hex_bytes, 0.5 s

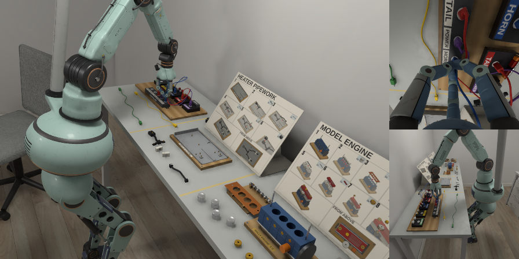R -79 736 1674, 1 100 0, 99 -1 13, 0, tips 0 -5 147, 6 1 146, -9 2 146. Base. Camera 807, 5 48 87, 100 -9 0

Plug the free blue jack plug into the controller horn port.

80080677F800800800EF88006B886D9558C98A76B6898898800800800
